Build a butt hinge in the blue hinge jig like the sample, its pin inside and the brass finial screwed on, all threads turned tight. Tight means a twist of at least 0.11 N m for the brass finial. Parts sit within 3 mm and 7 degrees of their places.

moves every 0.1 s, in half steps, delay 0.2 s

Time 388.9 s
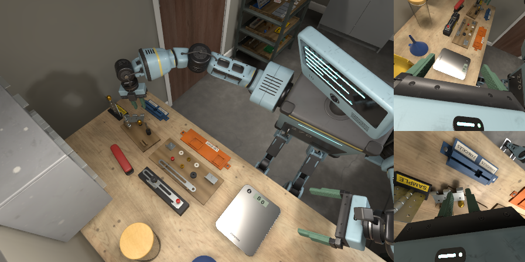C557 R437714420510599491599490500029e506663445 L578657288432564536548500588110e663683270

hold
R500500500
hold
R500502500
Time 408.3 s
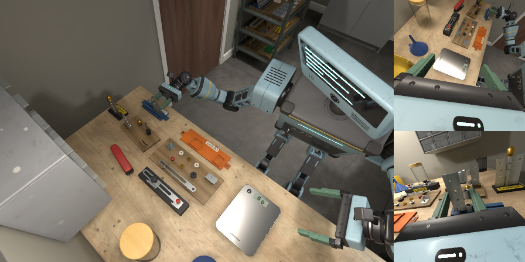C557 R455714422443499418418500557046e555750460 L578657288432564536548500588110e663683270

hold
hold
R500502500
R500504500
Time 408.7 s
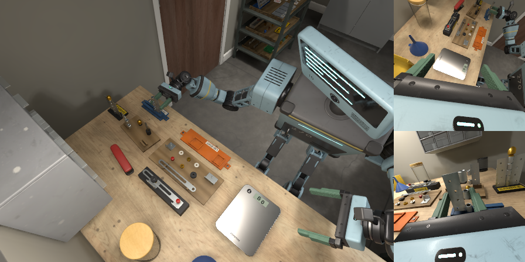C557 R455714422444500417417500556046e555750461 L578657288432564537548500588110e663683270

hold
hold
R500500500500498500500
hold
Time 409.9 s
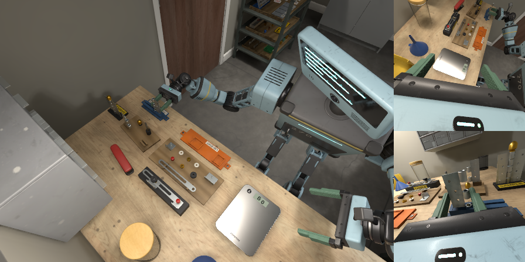C557 R455718422445499417417500555046e555750460 L578657288432564537548500588110e663683270

hold
hold
hold
hold
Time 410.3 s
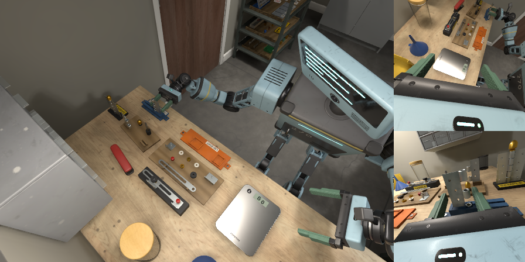C557 R455718422445499417417500555057e556750460 L578657288432564537548500588110e663683270

hold
hold
hold
hold
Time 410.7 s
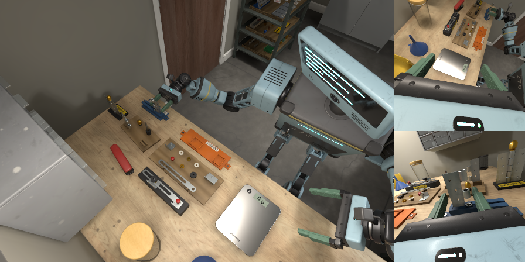C557 R455718422445499417417500555057e556750460 L578657288432564537548500588110e663683270

hold
R506494509500500500471
R514486519
R522478532
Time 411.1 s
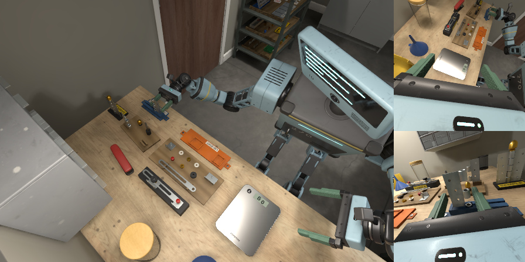C557 R455718422445499417417500555057e556750460 L578657288432564537548500588110e663683270

R530470538501500498500
R524458539501508496500
R515450527500516493500e512492521
R497442505501526488500e501488520
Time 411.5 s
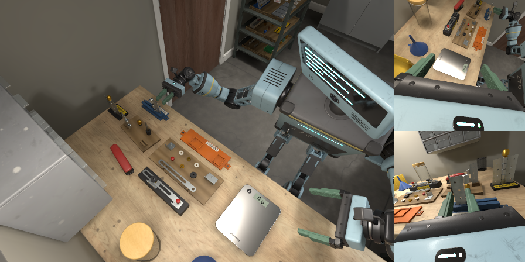C557 R460712429444500417417500556028e558749464 L578657288432564537548500588110e663683270

R479434481500532486500
R468438461500534486500
R462446450500534486500
R457458446500534486500e439472494
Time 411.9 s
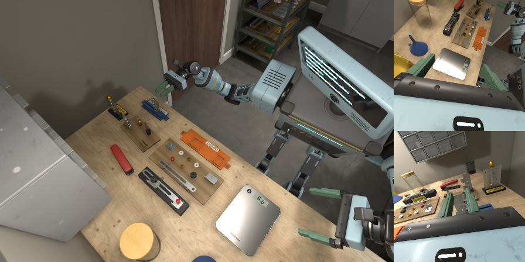C557 R458699429428507431431507572028e558746469 L578657288432564537548500588110e663683270

R456466448500536486500
R456474448500536486500
R456482448500536486500
R456488451501536484500
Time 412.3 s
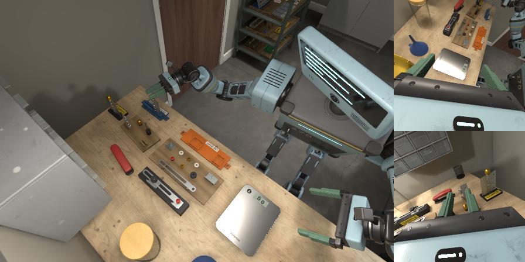C557 R449690417414516451453512587028e545739469 L578657288432564536548500588110e663683270

R457492453500536483500
R458498454499534484500
R460502456500534486500
R464508461501534484500e437418479
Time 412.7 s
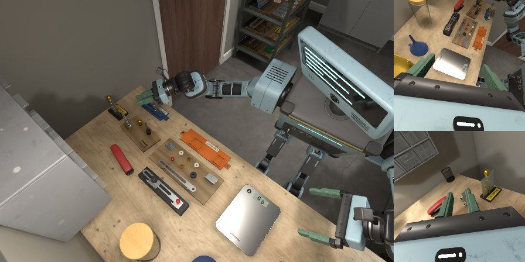C557 R439688406407527476479516597028e528729462 L578657288432564536548500588110e663683270

R467512463501532484500e443400488
R472514474502528487500e455404488
R478514482501522488500
R482514483500518490500e474460470
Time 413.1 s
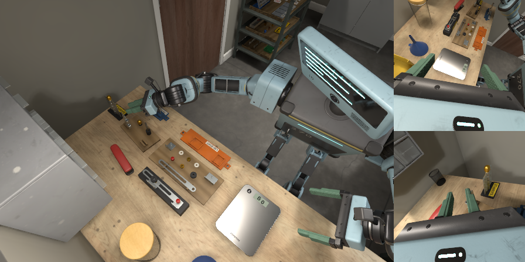C557 R431689398407537500506516599028e514711457 L578657288432564536548500588110e663683270

R483516486500520490500e476478457
R484516489501524488500e477486448
R485516490502528487500e478482444
R489516495502530487500e480478448
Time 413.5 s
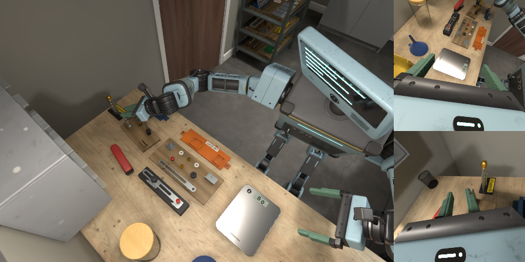C557 R427692396412544516524514596028e508700451 L578657288432564536548500588110e663683270

R493516500502532487500e481476446
R497512505501534484500e484476445
R500508507501534484500e487476445
R503508507501534484500e490478444
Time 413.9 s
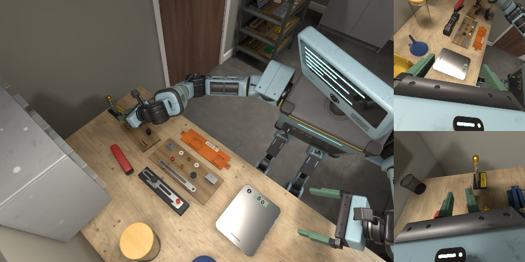C557 R425696396423552537548509587028e503696439 L578657288432564536548500588110e663683270

R504506505502532487500e493480447
R505502503501526488500
R505500503500520493500
R501502503501510496500
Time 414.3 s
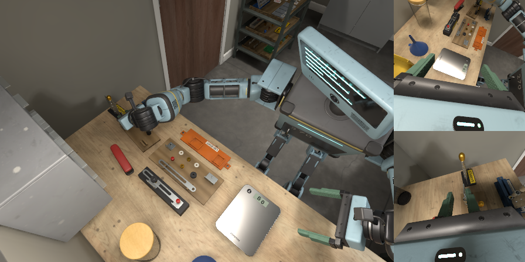C557 R426697397441560554569502572028e501691427 L578657288432564536548500588110e663683270

R499500502
hold
hold
R494510508e499494512
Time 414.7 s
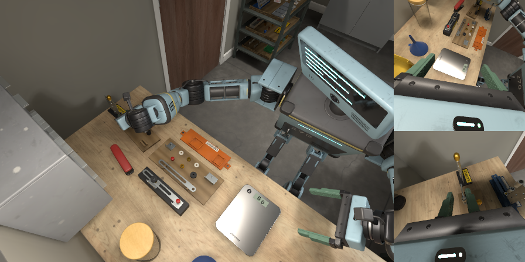C557 R426697398447562558574500568028e501689422 L578657288432564537548500588110e663683270

R489520519e499488523
R482528529500502500500e500492524
R478532531e500494522
R478532529e499492519
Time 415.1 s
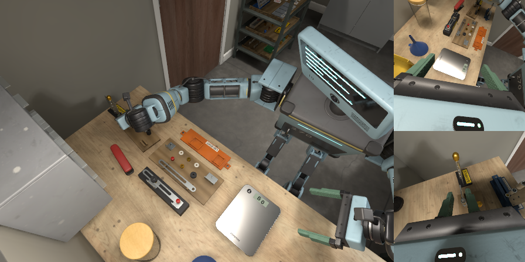C557 R424700400447561558574500568028e501688425 L578657288432564537548500588110e663683270

R481526524e500492517
R487516515e500496510
R492508509e501498506
R495504504e501498503
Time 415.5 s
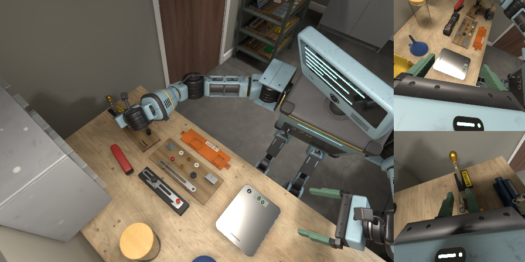C557 R420706406447561559574500567028e501687429 L578657288432564536548500588110e663683270

hold
hold
R500498500500500500472
hold
hold
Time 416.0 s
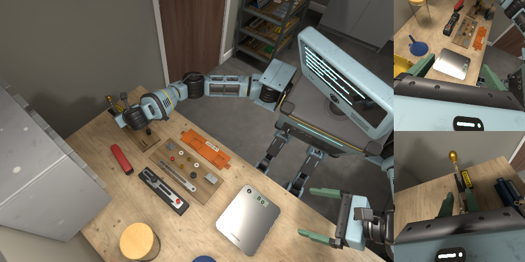C557 R419707407447561559574500567028e501686430 L578657288432564536548500588110e663683270

hold
hold
hold
R501494498
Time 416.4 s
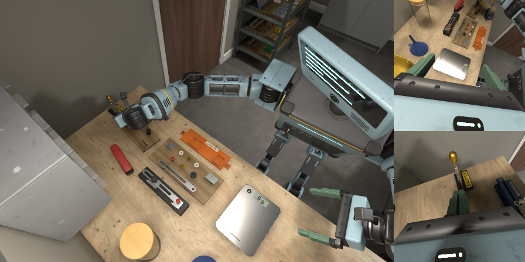C557 R419707407447561559574500567002e501686430 L578657288432564537548500588110e663683270

R500486500
R500472500e500480500
R503460502e499468502
R508458513500498500500e500470517
R513464526500496500500
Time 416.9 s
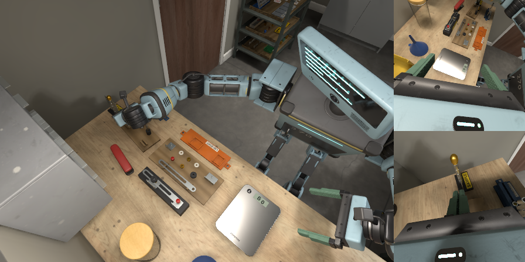C557 R419704407447561559574500567002e501685429 L578657288432564537548500588110e663683270

R524472546500492500500
R534480560500490500500
R535496565500490500500
R532508559500490500500
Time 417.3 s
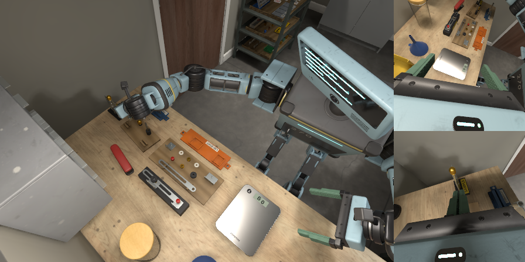C557 R422696413445561557572500570002e502680438 L578657288432564537548500588110e663683270

R523516537500492500500
R512518521
R504514508501498498500
hold
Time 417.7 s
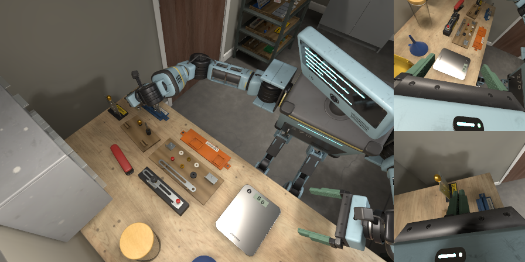C557 R429697425440561552566501575002e507681455 L578657289432564537548500588110e663683270

hold
hold
R513500513
R525500527
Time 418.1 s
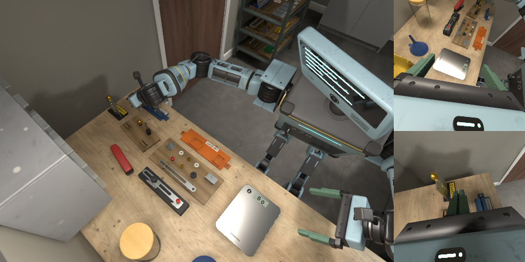C557 R430698426440561552566500575002e508681457 L578657288432564537548500588110e663683270

R533502540
R539504546500502500500
R537508542
R531512533
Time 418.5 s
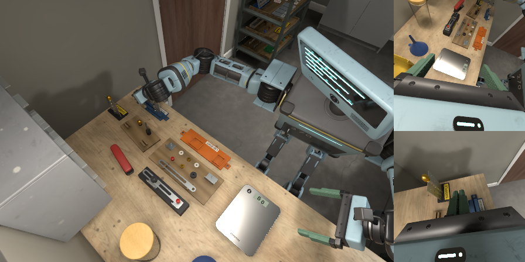C557 R436699433440561552566500575002e513680466 L578657288432564537548500588110e663683270

R516516519500500500500
R504518505
R501520498
R501518498
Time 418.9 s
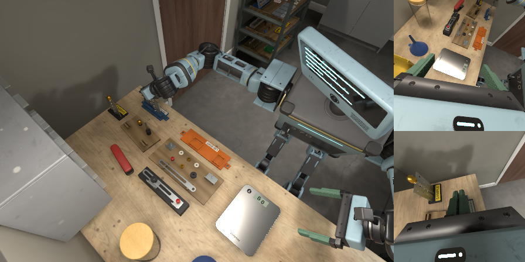C557 R441702438440561552566500575002e517680471 L578657288432564537548500588110e663683270

R500510500
hold
hold
hold
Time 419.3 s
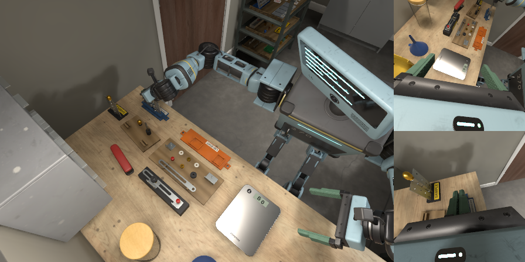C557 R440705438440561552566500575002e517680472 L578657288432564537548500588110e663683270

R500508500
R502516501
R502518501
R500514500
R500508500
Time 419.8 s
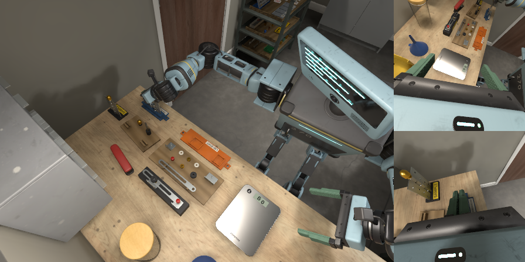C557 R440707438440561552566501575002e517680472 L578657288432564537548500588110e663683270

R500508500
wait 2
R503504499
R505502496
R511502491
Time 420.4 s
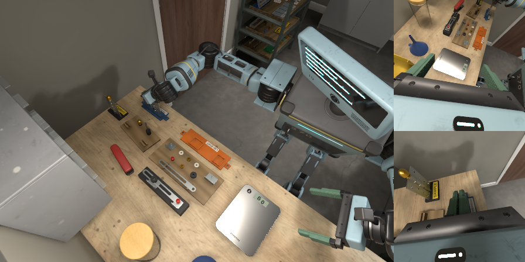C557 R441707438440560552566501575002e517680472 L578657288432564537548500588110e663683270

R516502487
R516502487
R515502489
R514502490
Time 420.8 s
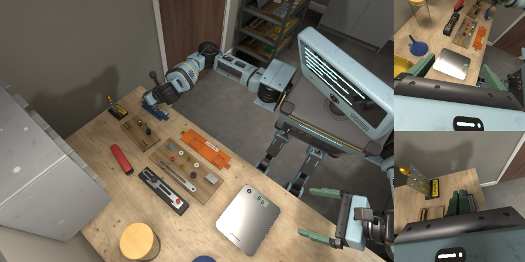C557 R443707436440560552566501575002e517680472 L578657288432564537548500588110e663683270

R511502491
R506502495
R505502496
hold
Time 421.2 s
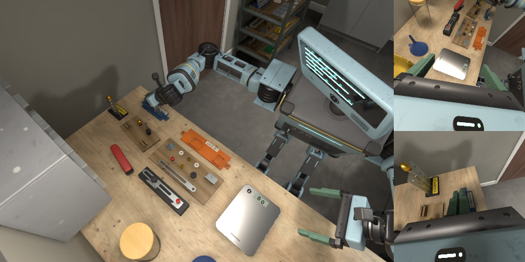C557 R445707434440560553566501575002e517680471 L578657288432564537548500588110e663683270

hold
R505502496499500497526
hold
R502500497
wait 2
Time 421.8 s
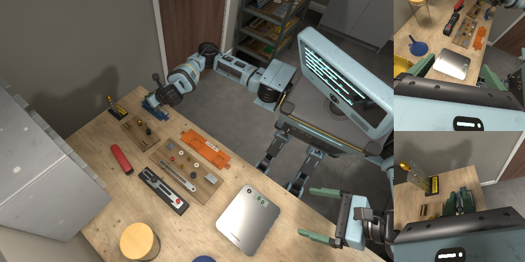C557 R446708433440560552566501575022e517680471 L578657288432564537548500588110e663683270

hold
R502494497
R507484493
R515470489
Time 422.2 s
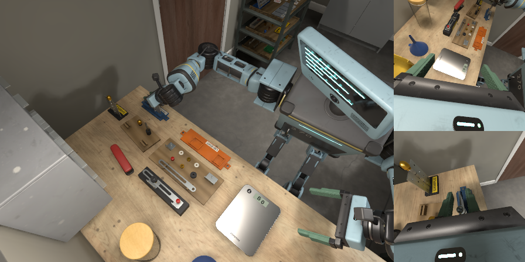C557 R446708433440561552566500575028e517680471 L578657288432564537548500588110e663683270

R522456481
R521454483
R510466492
R501478498
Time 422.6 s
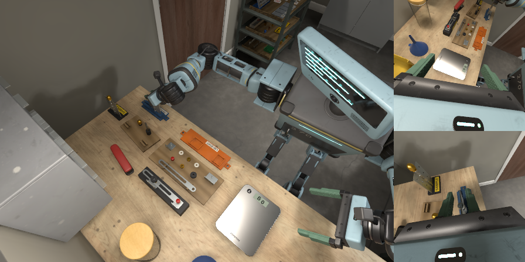C557 R449701431440561552566501575028e516680470 L578657288432564536548500588110e663683270

R497482501
R498480499
R502480501e501492498
R501480503e502484501 Le500498500
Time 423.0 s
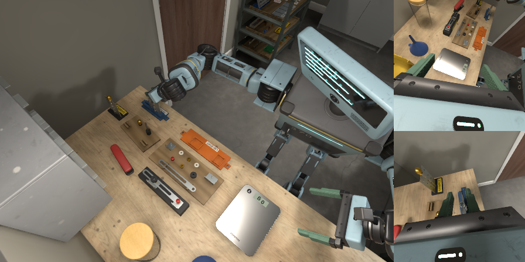C557 R450695430440561552566500575028e515679468 L578657288432564537548500588110e663683270

R499482502e502480501 Le501500498
R500484500e503482499
R500484500e501486498
R500490500
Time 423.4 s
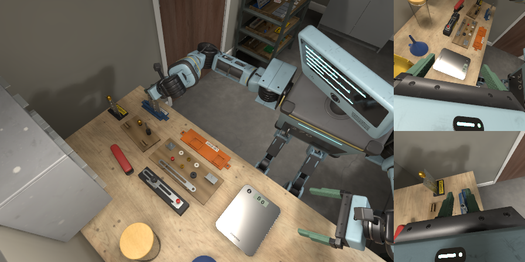C557 R450691430440561552566500575028e515677468 L578657288432564537548500588110e663683270

hold
hold
hold
hold
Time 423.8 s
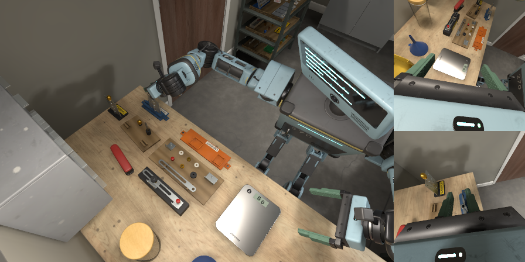C557 R450689430440561552566500575028e515675468 L578657288432564536548500588110e663683270

R501500496500498500500
R500500490500496500500
R500500483500492500500
R499500477500490500500
R500500471501488498500e497498491
R501500467501484498500
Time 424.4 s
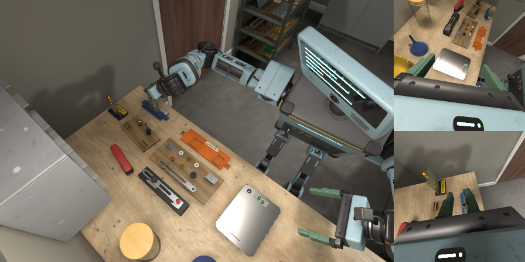C557 R450689428439561550564500577028e514676467 L578657288432564537548500588110e663683270

R500500461501482498500
R502500458500480500500
R503504456501478498500
R505504455499478497500
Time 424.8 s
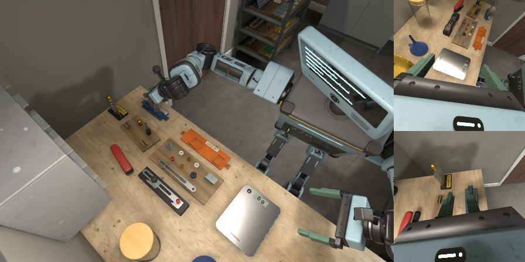C557 R450689420434561544555499584028e513676465 L578657288432564537548500588110e664683270

R506506453499478497500
R507506454499476497500
R509506455498476499500
R511508459498476499500e502500501
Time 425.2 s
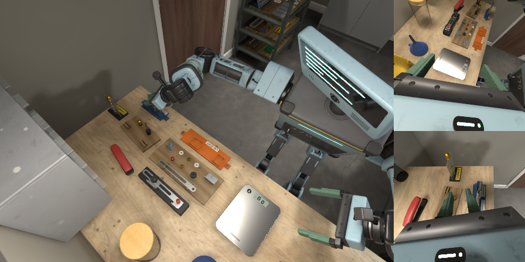C557 R451690410429562532540498592028e511679463 L578657288432564536548500588110e664683270

R511510464498476499500e504494505
R511508466498478499500e508486510
R510506471498480499500
R510508478498480499500e496558492
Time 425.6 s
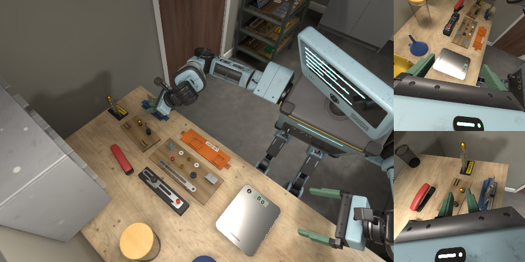C557 R453692401425563518522499597028e511679463 L578657288432564536548500588110e663683270

R510508482498482499500e502530504
R512506479497478501500
R516508473497472501500
R519508469497468501500
